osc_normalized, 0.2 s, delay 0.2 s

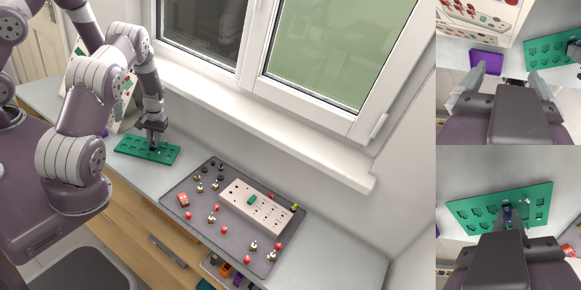R 459 8 785, 0 0 -100, 41 -91 0, 17. L 401 185 859, 0 0 -100, 0 -100 0, 94. Base. Camera -137 -637 1507, 67 40 -63, 60 -79 13

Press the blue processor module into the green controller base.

[0.001, -0.002, -0.028, 0.000, 0.000, 0.000, 1.00, 0.000, 0.000, 0.000, 0.000, 0.000, 0.000, -1.00, 0.000, 0.000, 0.000]
